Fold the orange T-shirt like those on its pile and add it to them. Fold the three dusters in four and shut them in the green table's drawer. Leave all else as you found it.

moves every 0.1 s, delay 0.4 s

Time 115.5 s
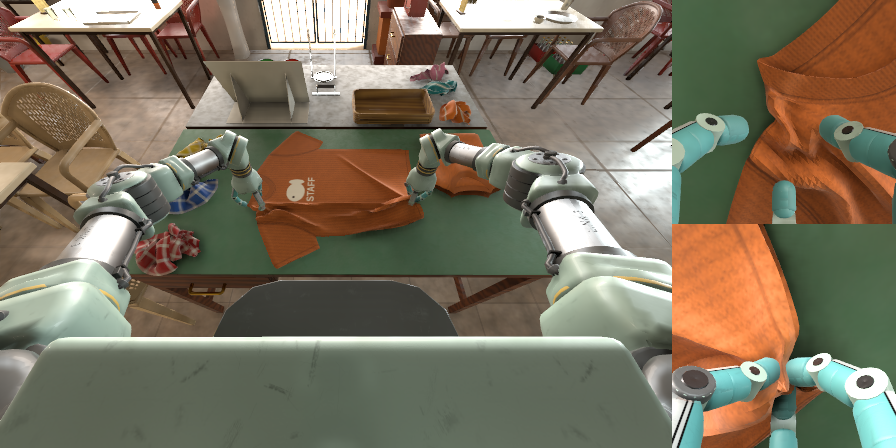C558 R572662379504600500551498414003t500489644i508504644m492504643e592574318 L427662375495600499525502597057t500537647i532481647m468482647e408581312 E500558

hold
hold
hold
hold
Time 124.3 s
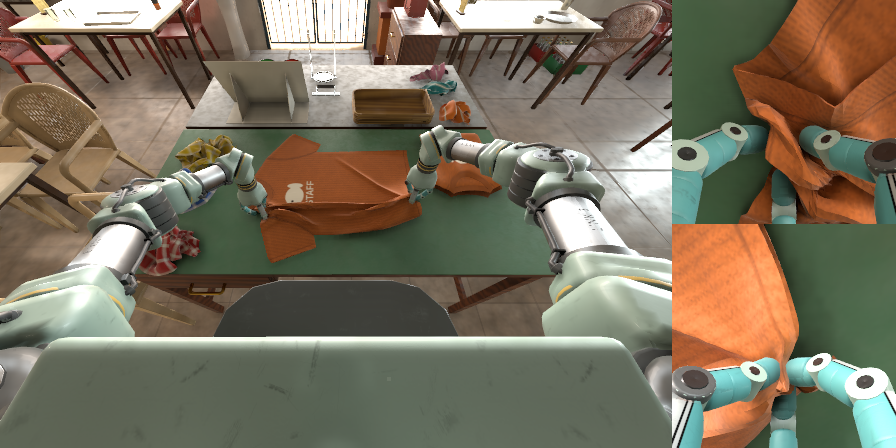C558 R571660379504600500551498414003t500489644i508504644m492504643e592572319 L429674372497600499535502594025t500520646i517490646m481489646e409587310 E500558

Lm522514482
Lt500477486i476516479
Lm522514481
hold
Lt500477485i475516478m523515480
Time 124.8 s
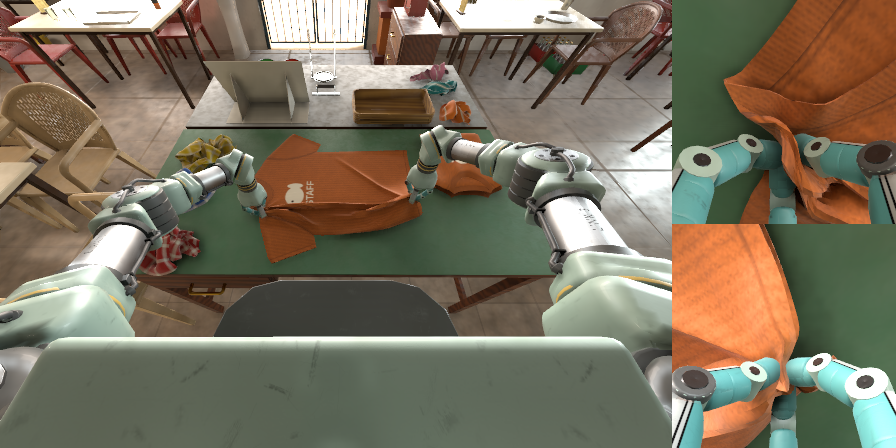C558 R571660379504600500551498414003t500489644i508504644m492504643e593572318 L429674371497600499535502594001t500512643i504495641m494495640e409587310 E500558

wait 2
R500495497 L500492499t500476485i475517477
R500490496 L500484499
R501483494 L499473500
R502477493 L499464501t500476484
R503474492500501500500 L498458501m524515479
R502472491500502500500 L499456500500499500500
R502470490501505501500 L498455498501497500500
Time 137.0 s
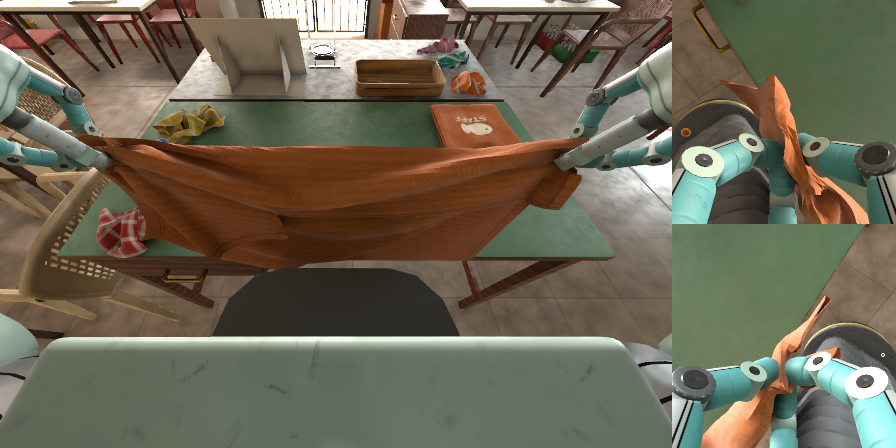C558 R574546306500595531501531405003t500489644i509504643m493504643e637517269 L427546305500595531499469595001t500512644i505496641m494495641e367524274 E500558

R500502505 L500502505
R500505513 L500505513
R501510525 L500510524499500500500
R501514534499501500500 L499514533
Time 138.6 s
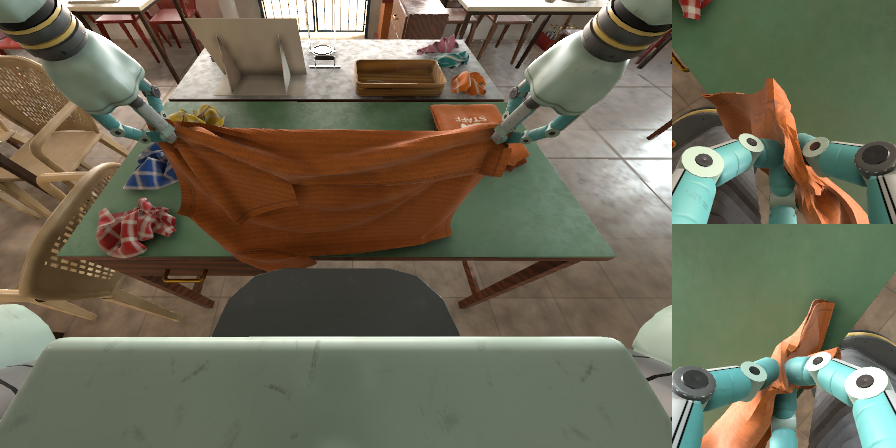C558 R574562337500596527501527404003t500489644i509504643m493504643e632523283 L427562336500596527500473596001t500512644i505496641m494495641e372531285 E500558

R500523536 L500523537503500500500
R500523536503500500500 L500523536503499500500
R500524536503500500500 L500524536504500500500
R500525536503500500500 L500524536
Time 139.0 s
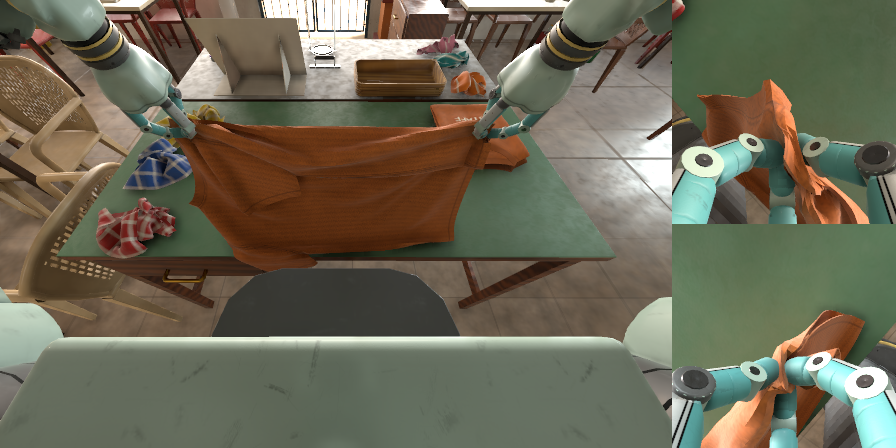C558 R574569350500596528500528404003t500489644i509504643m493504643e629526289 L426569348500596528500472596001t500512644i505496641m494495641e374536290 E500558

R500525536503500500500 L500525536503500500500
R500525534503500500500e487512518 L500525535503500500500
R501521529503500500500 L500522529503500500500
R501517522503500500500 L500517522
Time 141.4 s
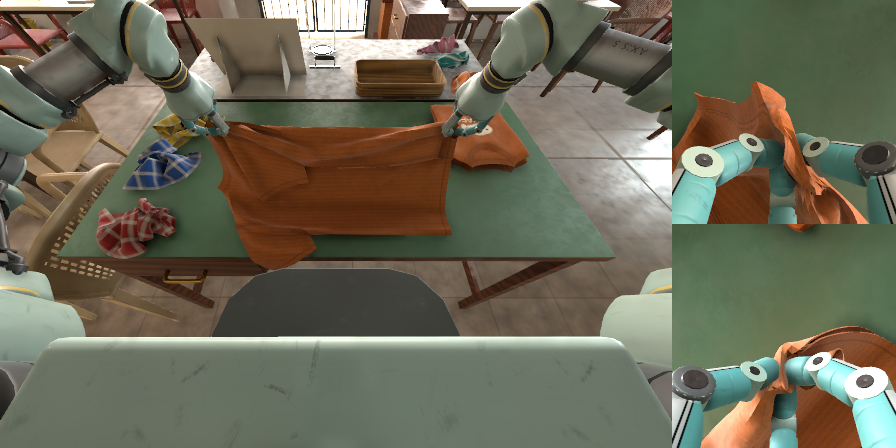C558 R574588377500594535501535406003t500489644i509504643m493504643e621536302 L426588375500594534500466594001t500512644i505496641m494495641e383547301 E500558

R500523524506500500500 L499523524506500500500
R500522524506500500500 L500523524506500500500
R501522524506500500500 L500523524506500500500
R500522524506500500500 L499523525506499500500
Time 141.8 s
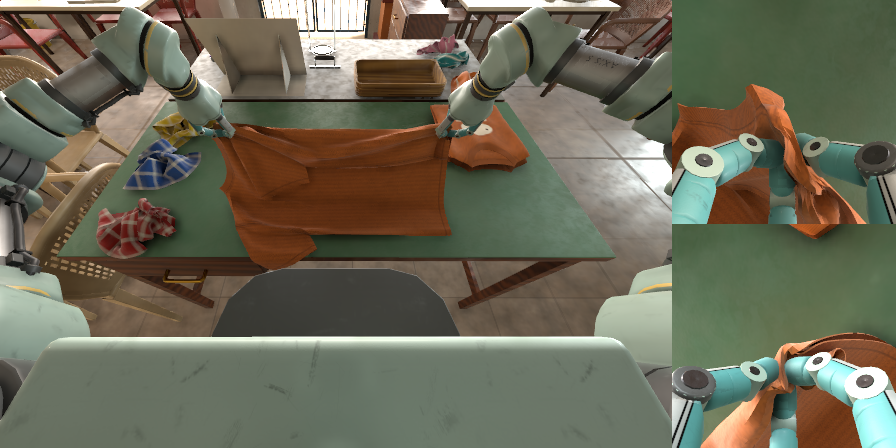C558 R574594383500592539500539408003t500489644i509503643m493504643e619540304 L426594382500592539500461592001t500512644i505496641m494495641e384551303 E500558

R500523525506500500500 L499523525506500500500
R500523525506500500500 L500522525506500500500
R500523524506500500500 L500523524506500500500
R501522524506500500500 L500523524506500500500
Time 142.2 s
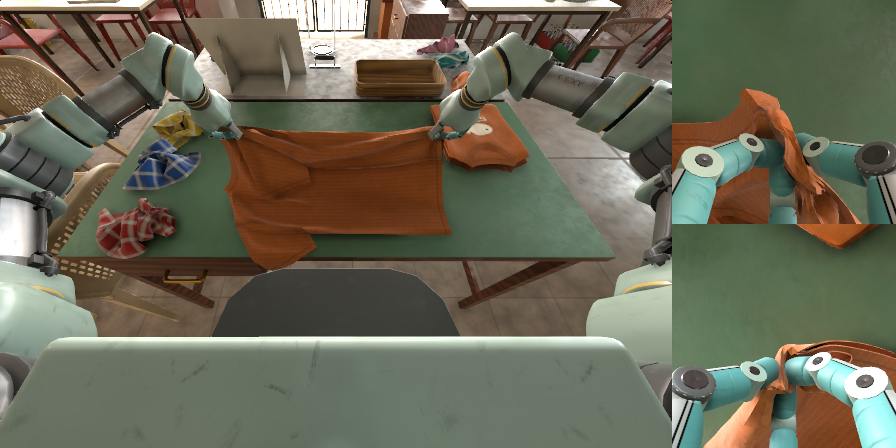C558 R574602392499590544501544410003t500489644i509503643m493504643e616546307 L426602390500590545500455590001t500512644i505496641m494495641e387557305 E500558

R501522524506500499500 L499523523506500500500
R501523524506500500500 L500522524506500500500
R500523524506500500500 L499522524506500500500
R500523524506501500500 L500523524506500500500
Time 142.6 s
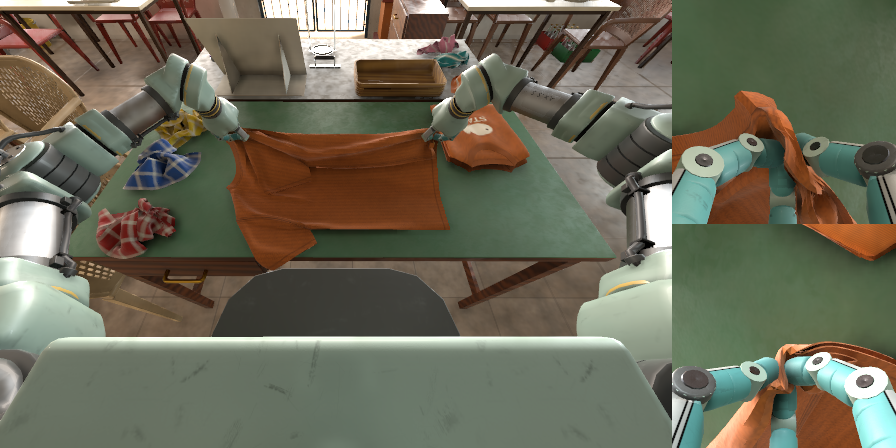C558 R574610400499587550501550413003t500489644i509503643m493504643e612552310 L426610399499587550500450587001t500512644i505496641m494495641e391563307 E500558

R500523524507501500500 L500523524507500500500
R500523524507500500500 L500523524507500500500
R500523524507500500500 L500523524507500500500
R500523524507500500500 L500523524507500500500
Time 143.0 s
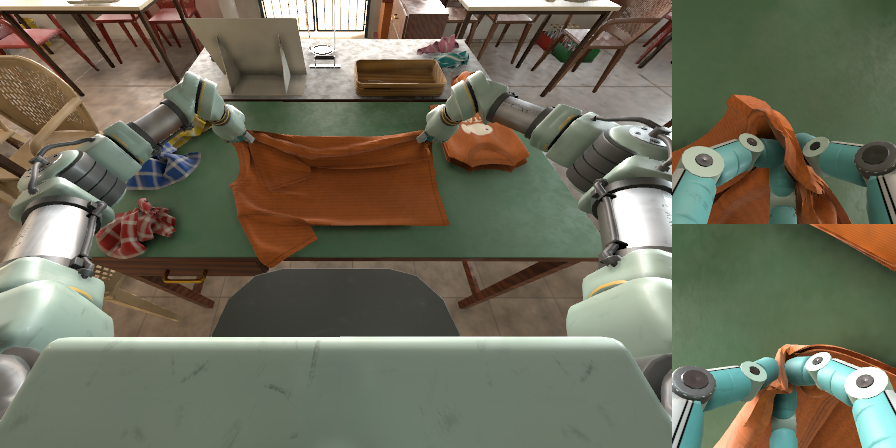C558 R574618409499583555501555417003t500489644i509503643m493504643e607558313 L425618408500583555500445583001t500512644i505496641m494496641e396568310 E500558

R500522524507500500500 L500523524507499500500
R500522523507500499500 L500523523506499500500
R500519519506500499500 L500519519505500500500
R500515515 L500514514504500500500
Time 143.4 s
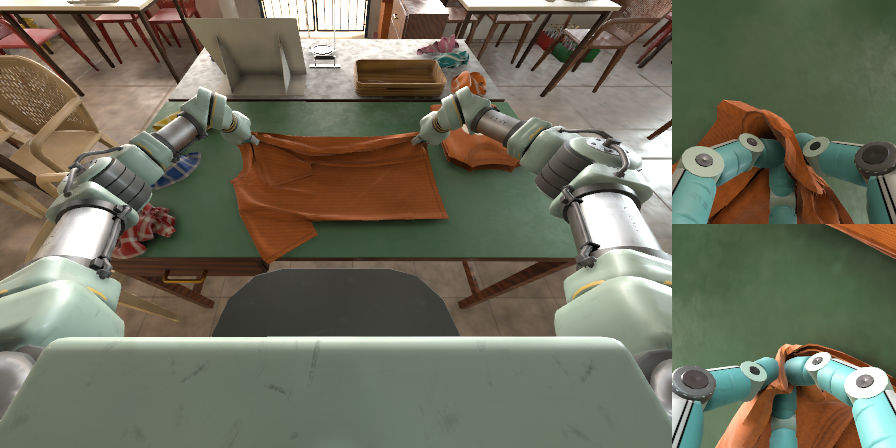C558 R574626418499579561500561421003t500489644i509503643m493504643e601565316 L425626416500579561500439579001t500512644i505496641m494496641e403574312 E500558

R500508508503500500500 L500508507503500500500
hold
hold
L500498498
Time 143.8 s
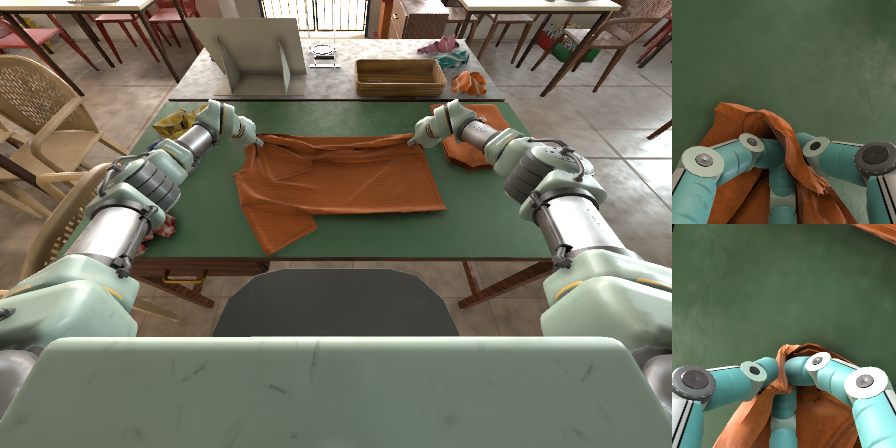C558 R574633426499575566501566425003t500489644i509503643m492504643e592571319 L425633424500576566499434576001t500512644i505496641m494496641e412578315 E500558

hold
hold
hold
hold
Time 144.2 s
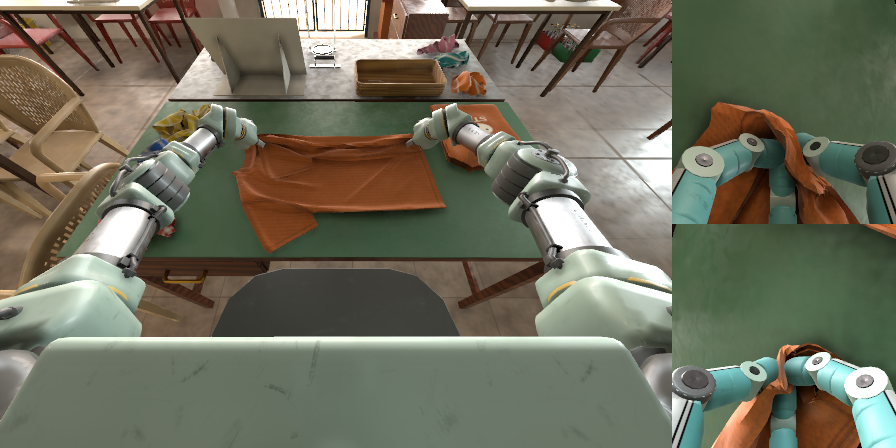C558 R574635428499574567501567426003t500489644i509503643m492504643e588573320 L425635426500574567499433574001t500512644i505496641m494496641e416579317 E500558

hold
R499498496 L501497496
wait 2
R500498497
hold
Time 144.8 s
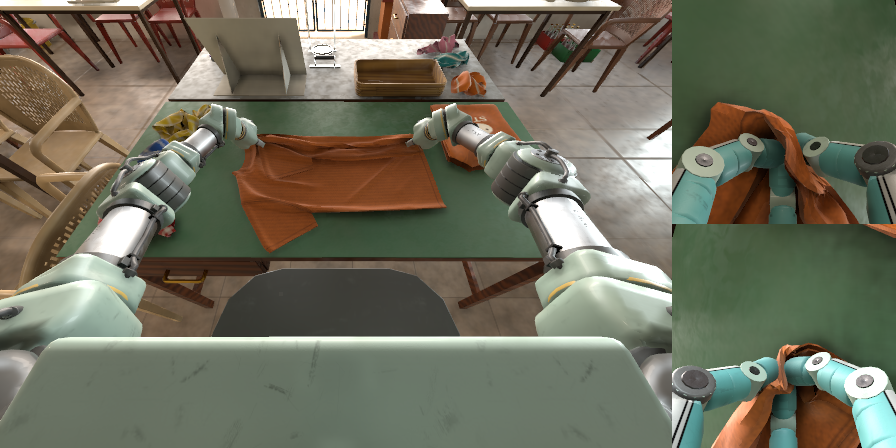C558 R574635428499574567501567426003t500489644i509503643m492504643e588574320 L425635426500574567499433574001t500512644i505496641m494496641e417579317 E500558

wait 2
Rm529484474
Ri470484474 L500498498501500500500
Rt500523485i472486477m527485477 Lt500477485i476516479m522514481
Rt500517490i478489484m521488485 Lt500479487i478514482m519512484
R500498498501500500500t500514492i482491488m518490488 Lt500480488i479513484m518512486
Rt500510495i487494492m512494493 L501498498501500500500t500485492i486510490m512508492
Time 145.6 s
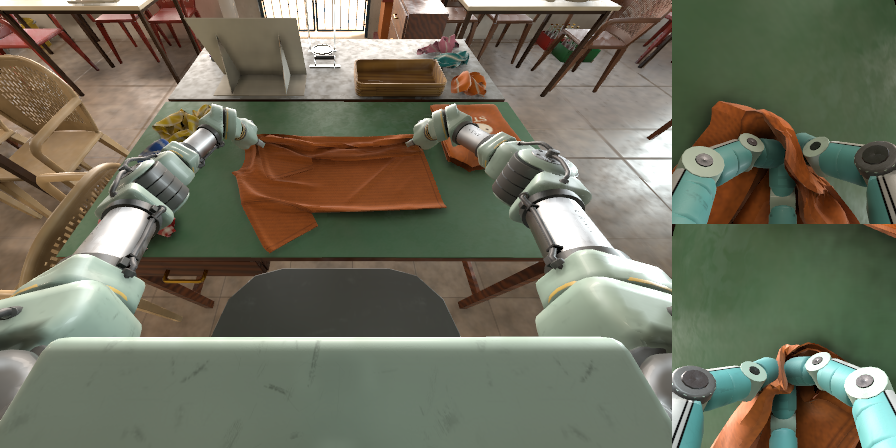C558 R574635427499574567501567426003t500489644i509503643m492504643e588574320 L425635426500574567499433574001t500512644i505496641m494496641e416579316 E500558

R500498498t500500499i499501499m500501499 Lt500498499i501501500m499500501
R499498498t500492502i508506503m491506503 Lt500507502i512495504m489495505
R499498499501500500500t500492502i508507503m490506503 L500497499t500509502i514493505m487494505
Rt500488502i512508503m486508503 L500497499501500500500t500512502i517491505m484492505
Rt500495501i506504501m494504502 Lt500506501i508495502m492496502
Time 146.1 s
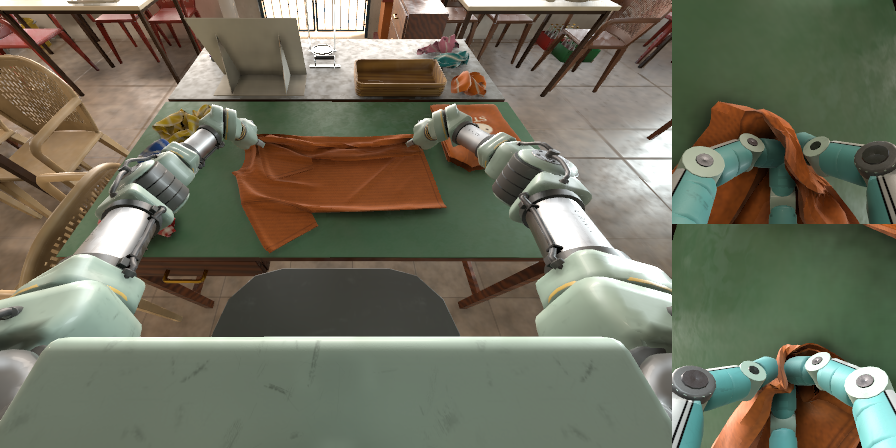C558 R574635428499574568501568427004t500488645i509503644m492504643e588574320 L425635426500574568499432574001t500513644i505496642m494496641e416580316 E500558

R500498499502500500500t500494500i506504500m494504500 L501498500502500500500t500505500i506497500m494497500
R500497501i503502500m497502500 L500498501502500500500m497498500
R501497502503500500500t500495500i505503500m495503500 L499498502503500500500t500505500i504498500m496498500
R501497504503500500500m497502500 L499497503i504498500m497498500
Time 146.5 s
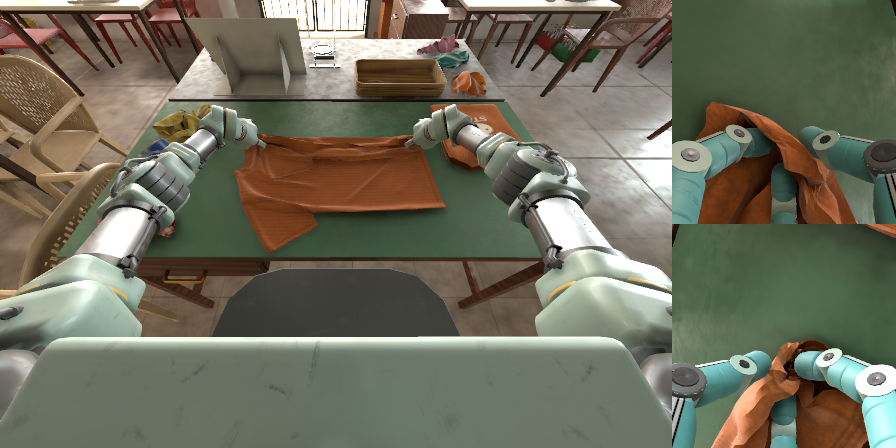C558 R574635428499573568501568427023t500480647i517510646m483510646e588574320 L425635426500573568499432573024t500521646i517490646m483490646e416580316 E500558

R501497504503500500500t500494500i505503500m495503500 L499497505503500500500t500505500i505497500m495497500
R502496505503501500500t500496500i503502500m497502500 L499496506503500500500m497498500
R502495506503501500500t500494500i505503500m495503500 L498495506503500500500t500505500i505497500m495497500
R503494505503500500500t500497500i503502500 L497495505503500500500
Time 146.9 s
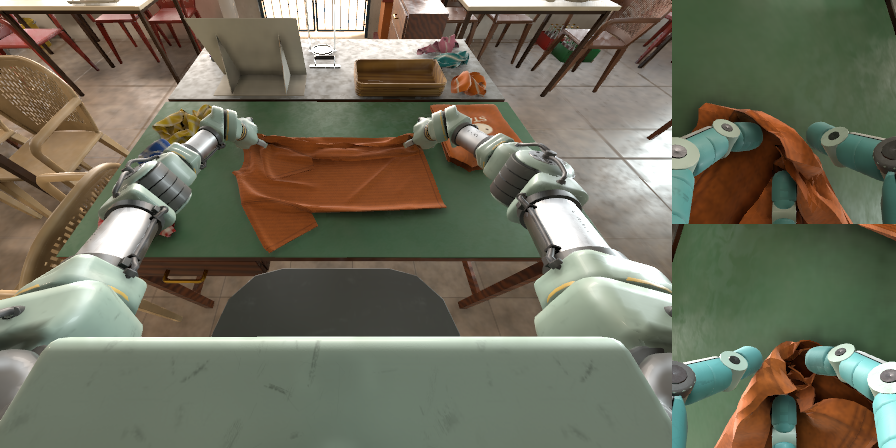C558 R574635429499572570501570428036t500474647i522513647m477513647e587574320 L425635427500572570499430572037t500527647i522487646m477487647e417580317 E500558

R502494504503500500500t500495500i505503500m495503500 L497494504503500500500t500505500i505497500m495497500
R503493503i503502500m497502500 L497493502
R502491501t500494500i505503500m495503500 L497491500t500506500i505497500m495497500
R502486498500500500500t500497500i503502500m497501500 L497486498500500500500t500504500
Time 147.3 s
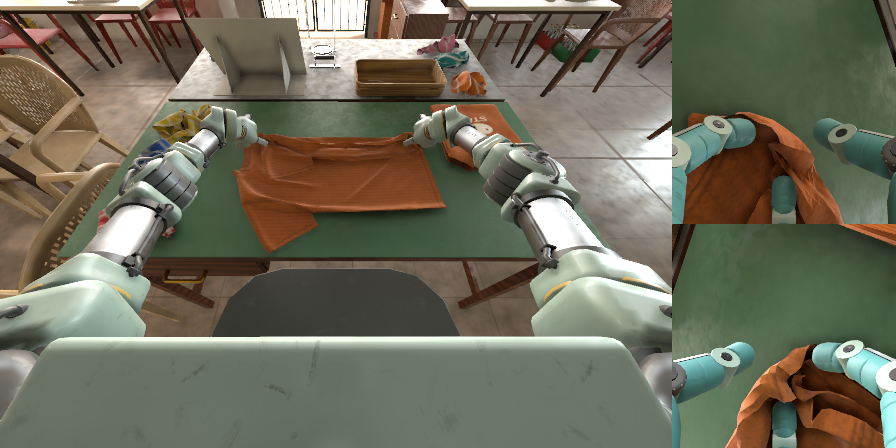C558 R575634432500570572500572430047t500468647i527516647m473516647e585575321 L424634430500570572500428570047t500532647i527484646m473484647e420579318 E500558

R503473495498500500500t500494500i505503500m495503500 L496473495498500500500t500506500i505497500m495497500
R504460491495500500500t500497500i503502500m497501500 L496460492495500500500t500503500
R504451488493500500500t500494500i506503500m494503500 L496450489493500500500t500505500i505497500m495497500
R503449486491500500500t500497500i503502500m497502500 L497449486491500500500m497498500
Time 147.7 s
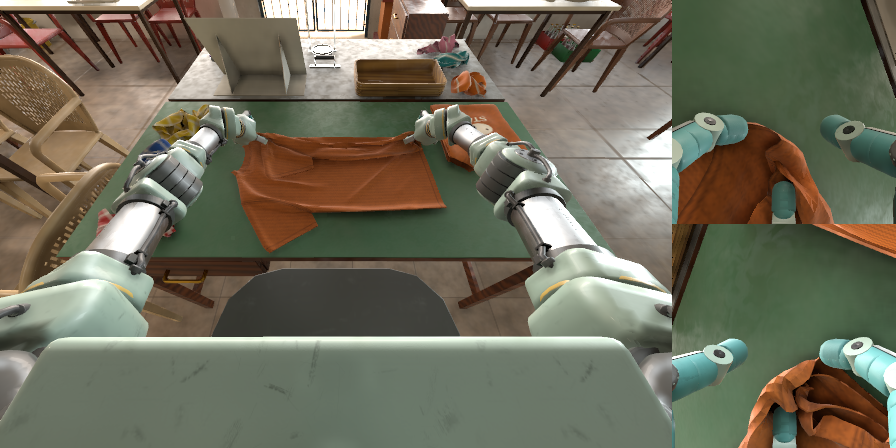C558 R576633434499568573500573432058t500463647i532519647m468519647e582575322 L423633432500568573500427568058t500537647i532481646m468481647e422578319 E500558

R503454483489500500500t500494500i506503500m494503500 L498454483489500500500t500506500i505497500m495497500
R503460481487500500500t500497500i503502500m497502500 L500460480487500500500t500504500i503498500m497499500
R502465476486500500500t500494500i506503500m494503500 L501465476486500500500t500506500i505497500m495497500
R502468471485500500500t500497500i503502500m497502500 L502468471485500500500t500503500
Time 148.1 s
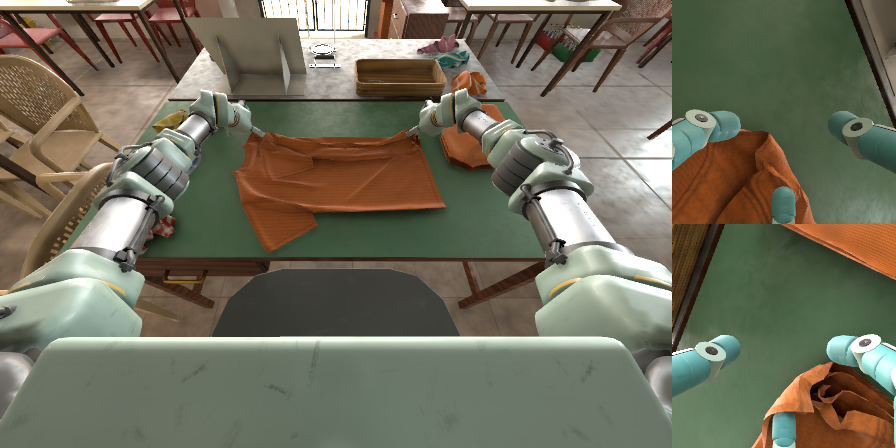C558 R577623433500571571500571429068t500457647i536521647m464521647e587568321 L422623431500571571499429571069t500543647i537479646m463478647e417573319 E500558

R503469464485500500500t500494500i505503500m495503500 L502469465485500500500t500505500i505497500m495497500
R502470459485500500500t500496500 L504470459485500500500
R503472453485500500500t500494500i505503500m495503500 L504472454485500500500t500506500i505497500m495497500
R502475449485500500500 L505475449485500500500t500504500i503498500m497498500
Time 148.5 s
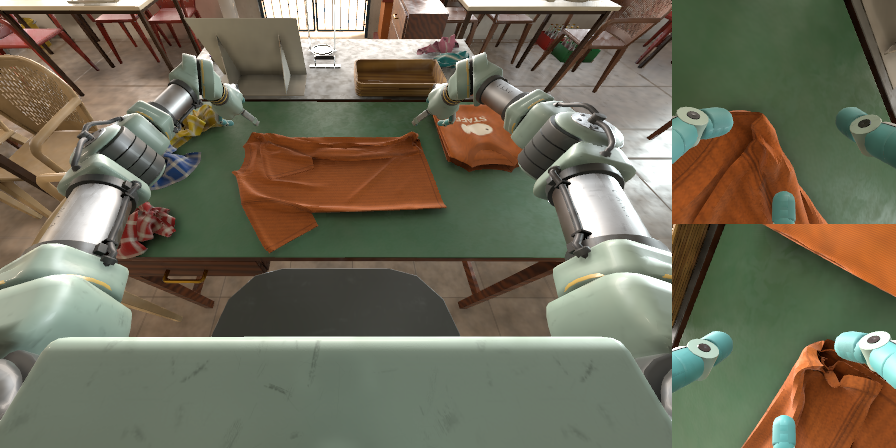C558 R578610428500579561500561421079t500452647i541524647m459524647e592557322 L421610426500580561499439579080t500548647i541476646m459476647e412563319 E500558

R502478444485500500500t500495500i505503500m495503500 L506478444484500500500t500505500i505497500m495497500e480483490
R501481440484500500500 L508480440484500500500i503498500
R501484435484500500500t500495500i505503500m495503500 L509484435484500500500t500505500i505497500m495497500
R501487433484500501500t500497500i503501500m497502500 L510487434485500500500t500503500i503499500m497499500
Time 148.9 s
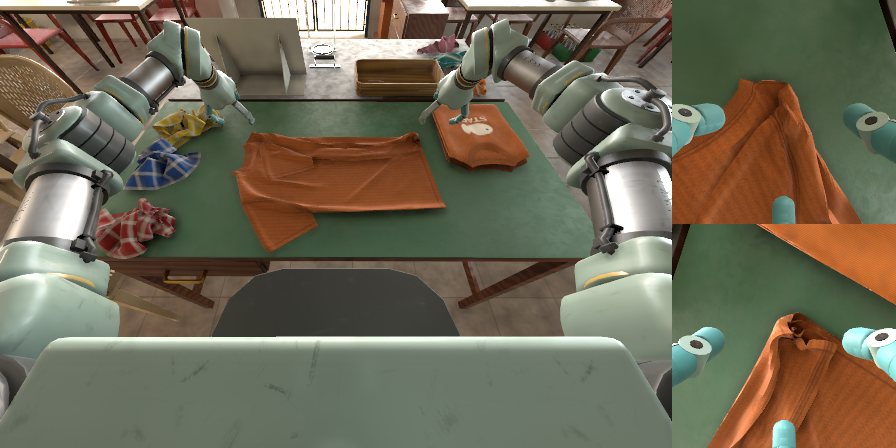C558 R579601415500588547500547412090t500446647i546527647m454527647e599548319 L422601414500588547499453588091t500554647i546473646m454473647e405555317 E500558

R501491439487500500500t500496500i504502500m496502500 L509491440487500500500t500504500i504498500m496498500
R501494451489500500500 L508494450489500500500
R500497469 L505496468
R500498484
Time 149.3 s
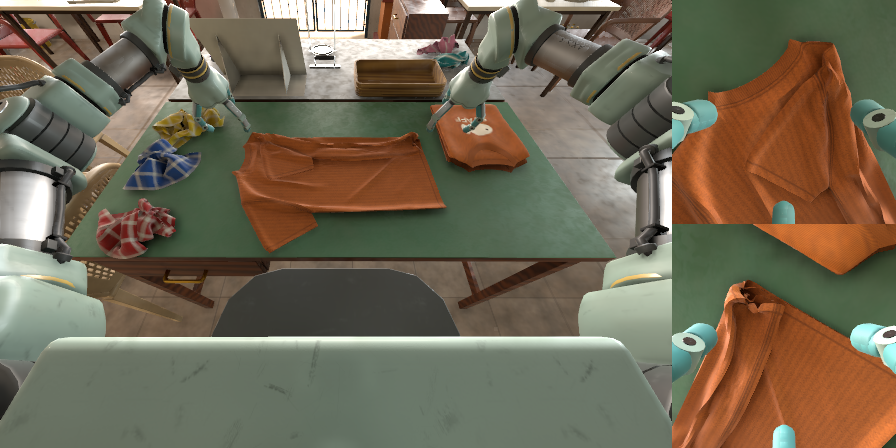C558 R580595397500595532501532405101t500441647i551530647m449529647e609540313 L425595395500595531499469595101t500559647i551470647m449470647e397549312 E500558

hold
hold
hold
hold
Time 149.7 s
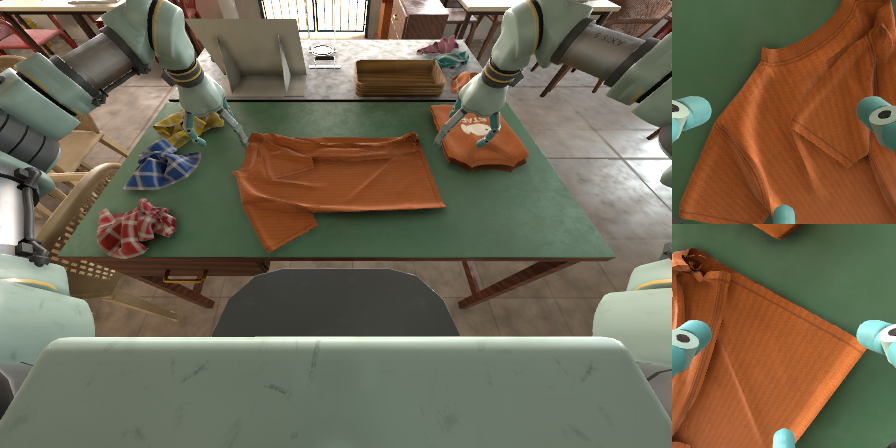C558 R580593380500598519501519402109t500437647i554531647m446531647e616537307 L428593378499598519499481598109t500562647i554469647m446469647e390546308 E500558

L500499498
hold
R500499500
hold
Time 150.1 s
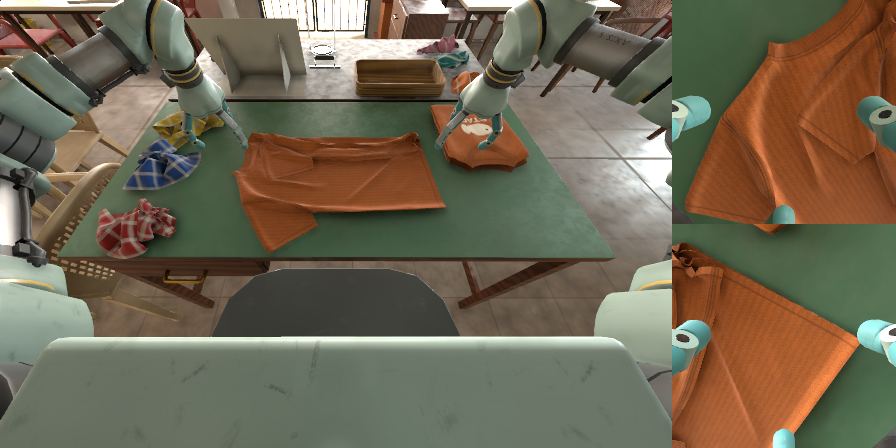C558 R581593378500598518501518402109t500437647i554532647m446531647e616536306 L428593377500598518499482598109t500563647i554469647m446468647e390546307 E500558

hold
hold
R500499499
hold
hold
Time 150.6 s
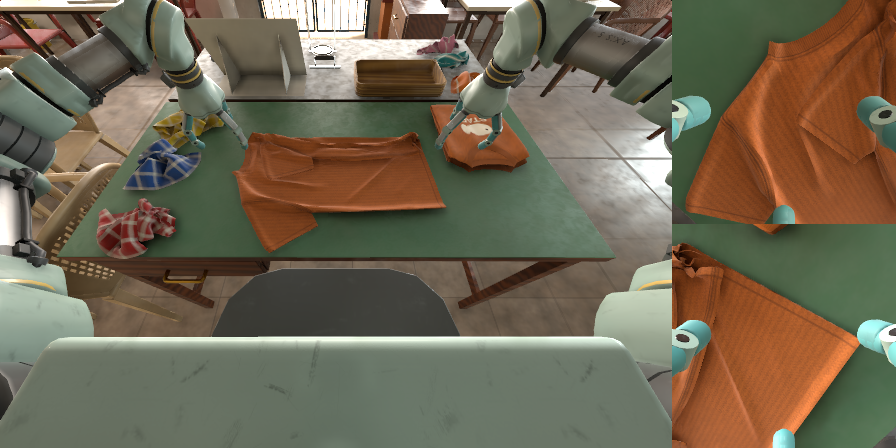C558 R581593378500598518501518402109t500437647i554532647m446531647e616536306 L428593377500598518499482598109t500563647i554469647m446468647e390546307 E500558

R500503497499498500500t500501500i499499500m501499500 L501502494499500500500
R500507494499496500500t500504500i498499500m503498500 L503506488
R500513490498494499500i497498500 L505513480498499500500
R501517486497492499500t500505500i496498500m504498500 L507518473497499500500
R501521484497491499500t500515500i482490500m518490500 L508521469496499500500
R502522483496490499500t500502500i497498500m504498500 L509522467496499500500
R501523483496490499500t500499500i498499500m502499500 L509522467496499500500
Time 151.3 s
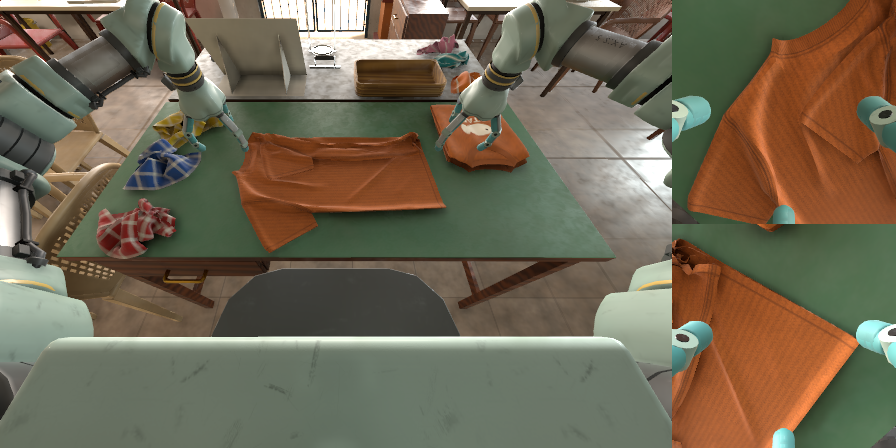C558 R581594378500599517503517402106t500440647i553531647m447530647e616537306 L428594375500599517499483599109t500563647i554469647m446468647e389547307 E500558

R502522484497490498500t500496499i501500499m499501499 L509522467496499500500
R501523484497490498500t500500499 L509523467496499500500
R501523484497490498500t500503500i496498500m504498500 L509523467496499501500
R501523483496490499500t500505500 L509523468496499501500
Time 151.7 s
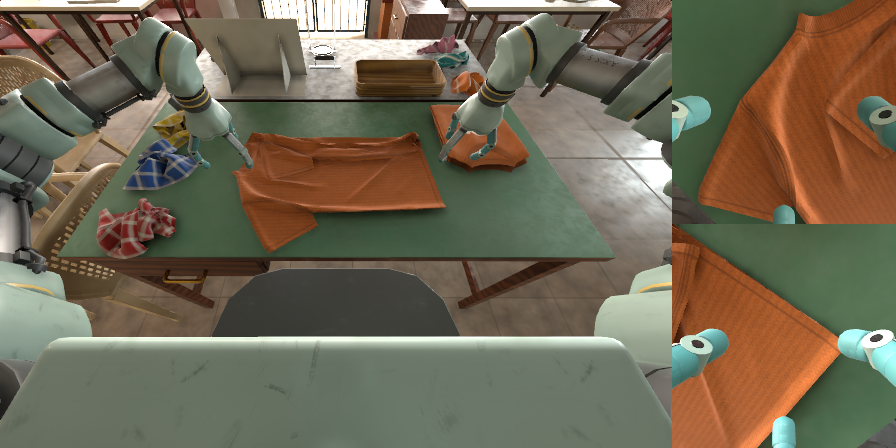C558 R581601373500599513513513402086t500448647i544525647m457525647e618540305 L431601365499599513498487599109t500563647i554469647m446468647e386550304 E500558

R501523483496489499500t500505500i496498500m504497500 L509522468496499501500
R502522484496489499500t500505500i496498500 L509522468496499500500
R501522484496490498500t500505500i496497500m504497500 L509522467496499500500
R501522484496490498500t500505500i496498500m504498500 L508523467496499500500
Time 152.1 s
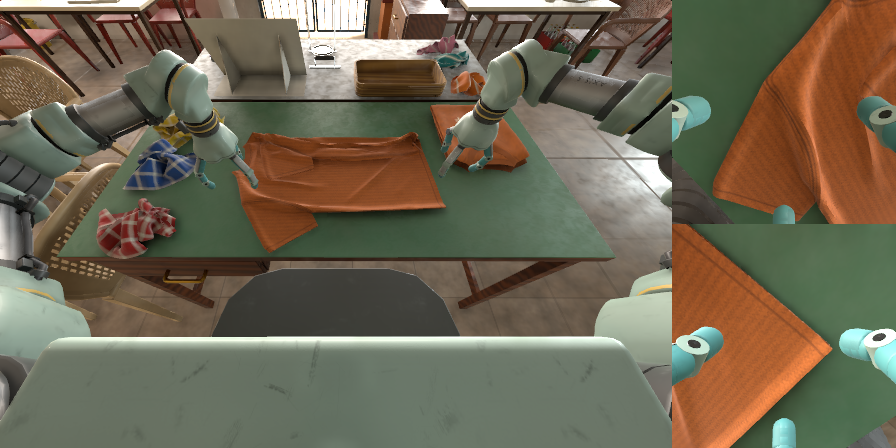C558 R582609368501600510525509404085t500447646i543525647m457525646e620543304 L434609355499600509497491600109t500563647i554469647m446468647e384555302 E500558

R501522483497490498500t500505500i496497500m504498500 L508523467496499500500
R501522484497490499500t500505500i496498500m504498500 L508523467496499500500
R501522484497490499500t500505500i495497500m504498500 L509522468496499500500
R501519486497491499500t500505500 L508519472496499500500
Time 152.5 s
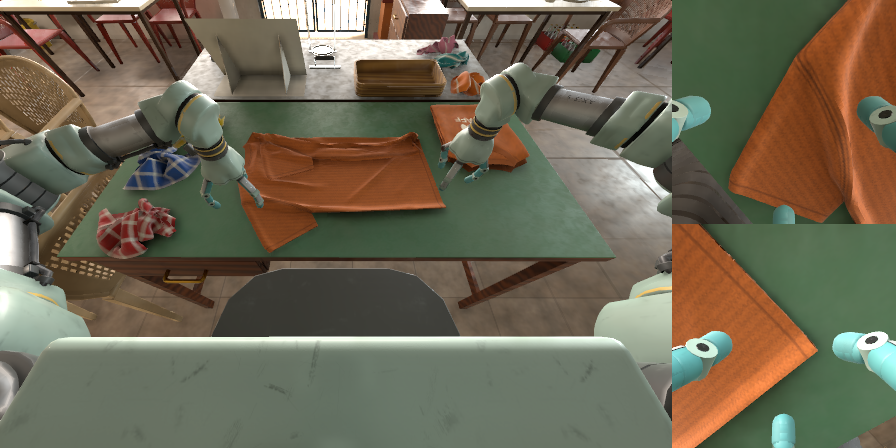C558 R582617363501600505536504407075t500453646i539523647m461522647e621546303 L437617345498600505496495600109t500563647i554469647m446468647e382559300 E500558

R501515489497493499500t500505499i493496498m507496498 L506515478
R501509493t500514496i482490494m518490494 L504508487
Rt500501500i501500500m500500501 L502504493499500500500
Rm495503502
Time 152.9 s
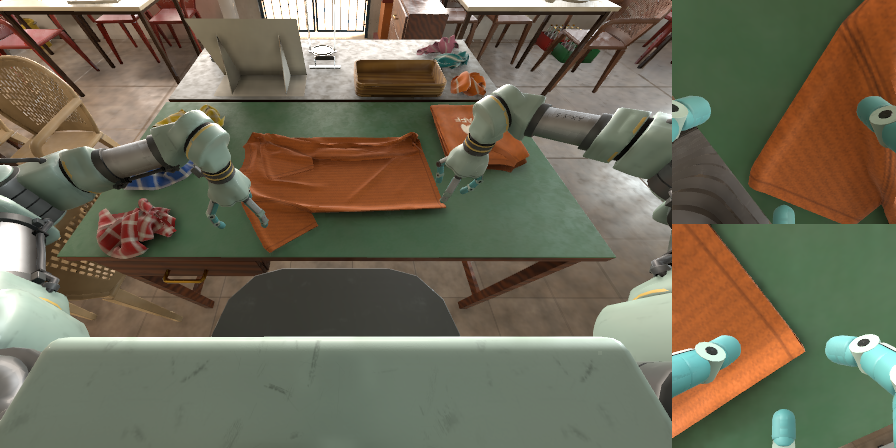C558 R583625358502600502546500411064t500459646i534520647m465520647e622549302 L440624334498600500494500600109t500563647i554469647m446468647e381564298 E500558

hold
Rt500497501
hold
hold
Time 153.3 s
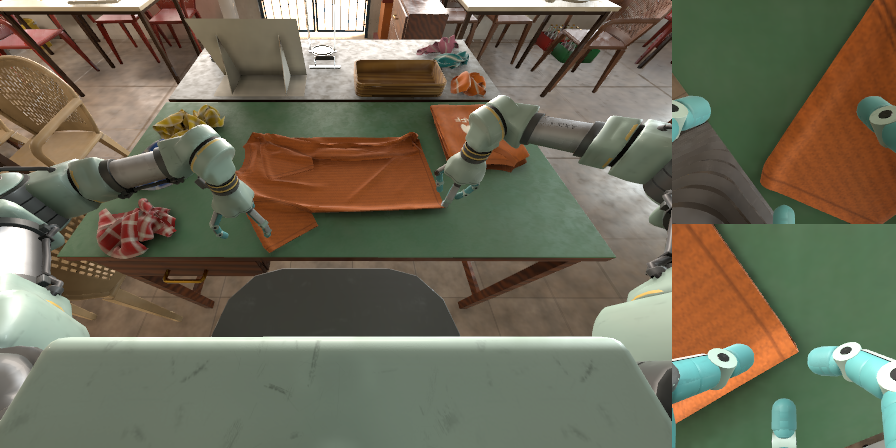C558 R583628356503600500551498414046t500467645i526515645m474515645e622551302 L441628330498600498494502600109t500563647i554469647m446468647e381567297 E500558

hold
L499499500
L499499501
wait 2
L500499499
hold
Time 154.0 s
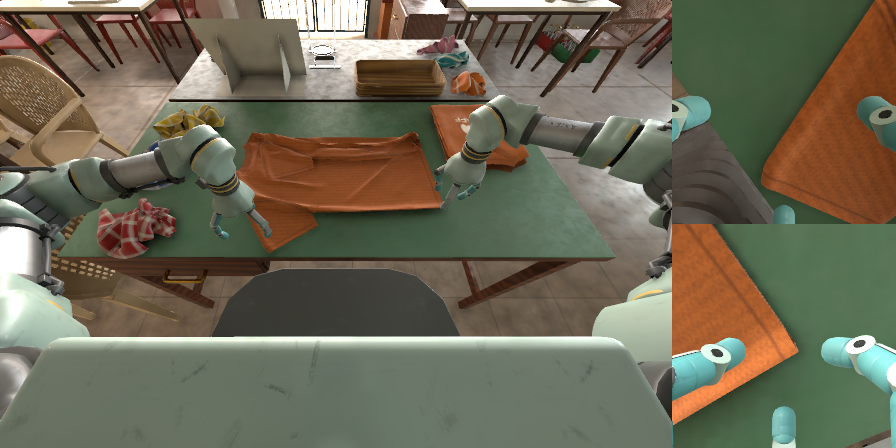C558 R583628356503600500551498414060t500462647i533518646m467519647e622551302 L441628330498600498494502600109t500563647i554469647m446468647e381567297 E500558

hold
R500504498 L500505498
R500509497 L501510498
R501517497 L501518497
R501521497 L502521497
R501521498 L501521497
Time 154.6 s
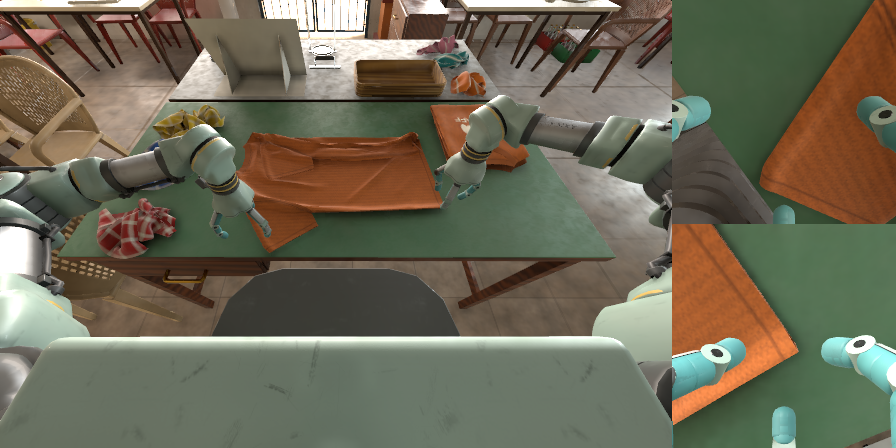C558 R583628356503600500551498414060t500462647i533518646m467519647e622551302 L441628331498600498494502600109t500563647i554469647m446468647e381567297 E500558

R501518498 L501517498
R500514498 L500513498
R500510499 L500509498
R500506499 L500506499
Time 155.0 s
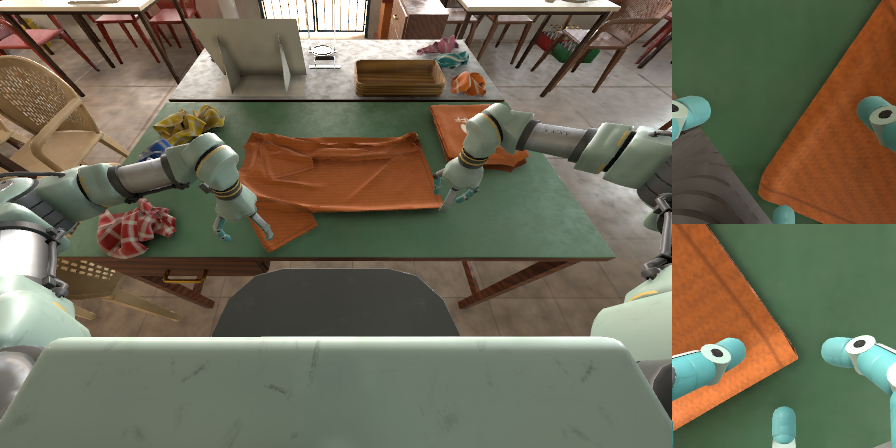C558 R583633356503600500550498414060t500462647i533518646m467519647e622553302 L442633330498600498494502600109t500563647i554469647m446468647e382570296 E500558

R500503499
hold
hold
Lt500497500i499500500
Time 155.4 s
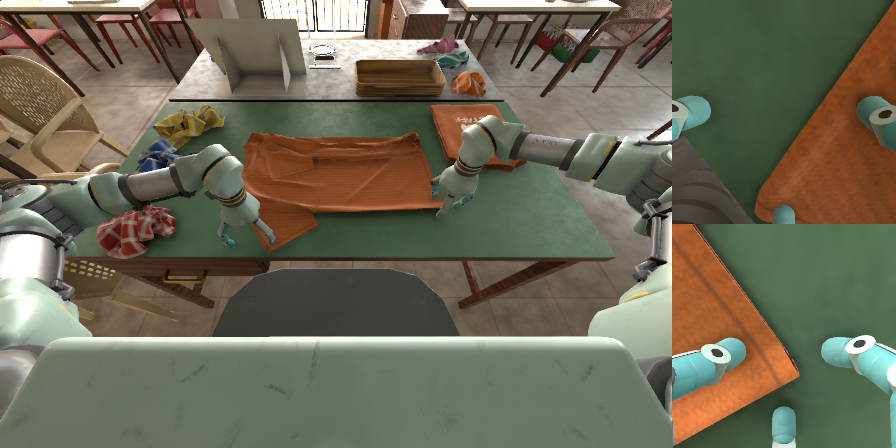C558 R583638355503600499551498414060t500462647i533518646m467519647e622556302 L442638330498600498494502600109t500563647i554469647m446468647e382573296 E500558

Lt500496500i496502500m503502500
L501500499t500491500i492504501m507505501
Lt500480499i478513499m523514499
Rt500499501m500499500 L502500500t500468496i464521493m538522493
Rt500500501i499500500m502499500 L501501500t500465492i460524486m543525487
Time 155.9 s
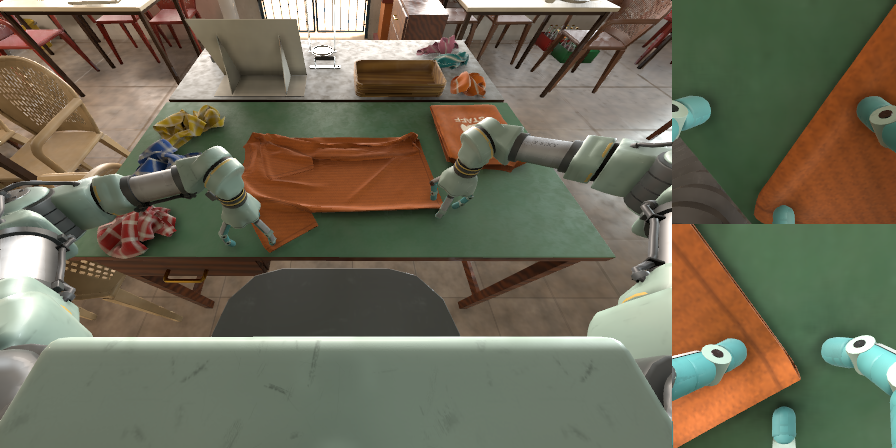C558 R583639356503600500551499414059t500463646i533518646m467519647e622557302 L442639330498600498494502600109t500562647i554469647m446468647e383574296 E500558

Rm501499500 L501501500t500470491i468519486m533519486
L501499500t500479493i482511491m519511491
Lt500498501i501499502m499500502
L502498500t500510506i513492509m487492509
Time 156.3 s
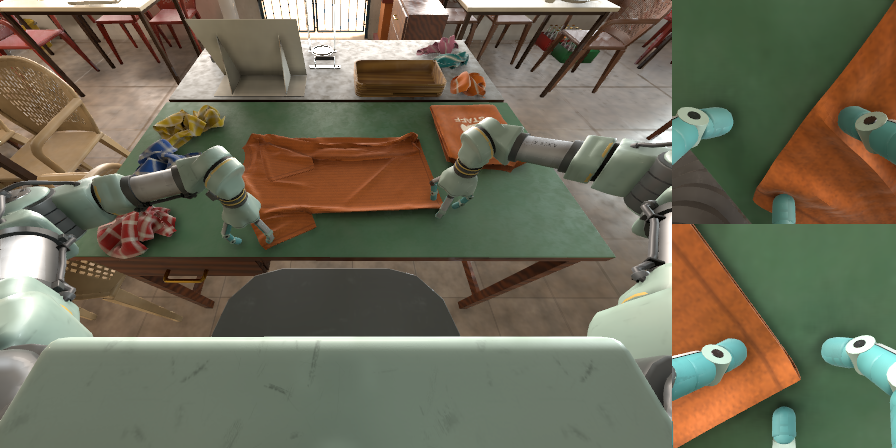C558 R583639356503600500551499414059t500463646i533518646m467519647e622557302 L442639330498600498494502600067t500543646i534480646m464479646e383574296 E500558

Lt500528508i528482511m472483511
L502499500t500512506i515491509m485491508
Rt500499500 L502499501t500521505i504498503m497498503
Lt500526503i482510494m518510494
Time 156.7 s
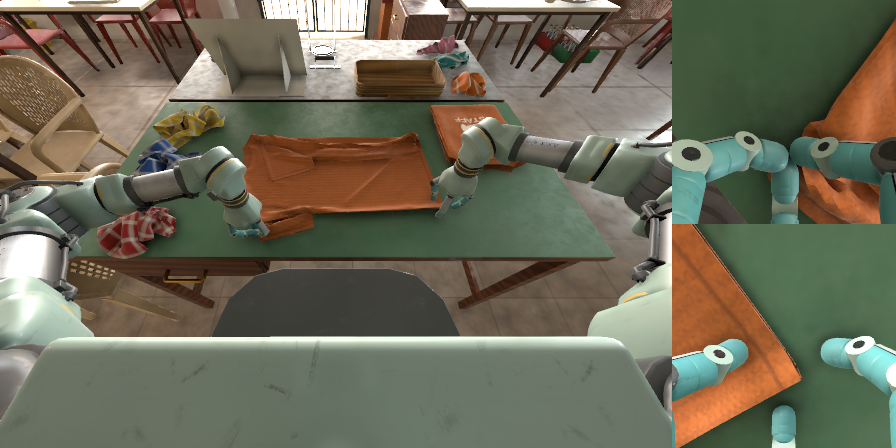C558 R583639356503600501551499414057t500464647i532519646m468518647e622557302 L443639330498600498494502600003t500513638i507497635m493497635e383574297 E500558

Lt500512502i469518484m531518484
L501502500t500490497i463521474m536521474
L501502500t500480495i474515483m526515483
Rm501500500 Lt500496498i530480510m470479510
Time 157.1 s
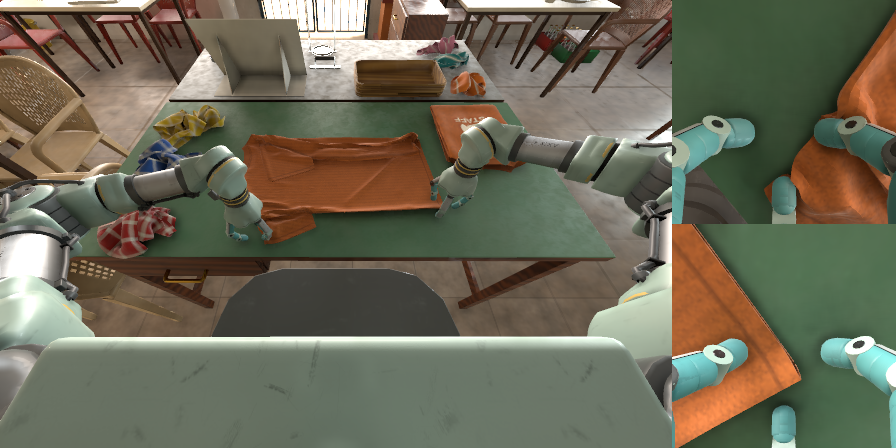C558 R583639356503600501551499414057t500463647i532518646m468518647e622557302 L443639331498600498494502600046t500532646i526485646m474485646e384574297 E500558

R500501498t500504500i495497499m506497499 L501500500i532478511m469475512
Rt500508498i489494497m511494497 L502499500t500499502i522484509m479482509
Rt500501500i499500500m499500500 Lt500504502i513490502m487491502
R500501498m496502501 L502500500t500501501i502496500m495496501
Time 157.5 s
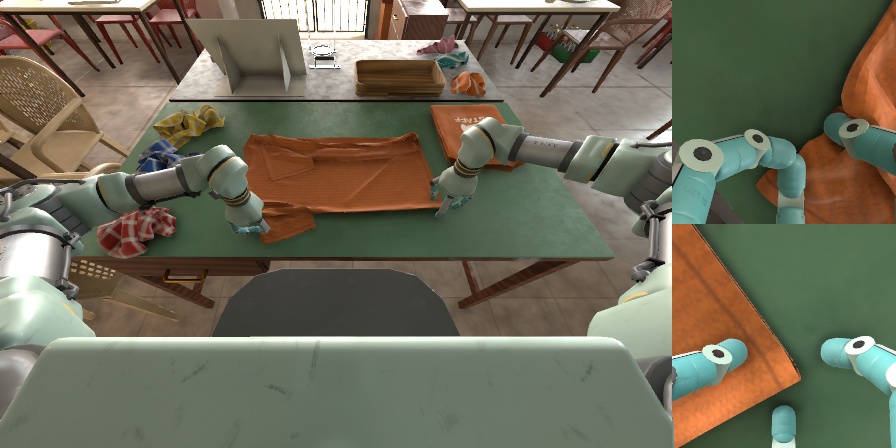C558 R583639356503600500551499414057t500463646i532518646m468518647e622557302 L444639331498600498494501600015t500532645i505505636m495505636e384574298 E500558

Rt500496502 Lm494496501
Rt500497502i502501501m499501501 L501500500t500500501i498501499m500499500
L501500501t500494499i491505498m507504498
R499501499t500500501i498498500m502499500 Lt500487497i483510495m516509495
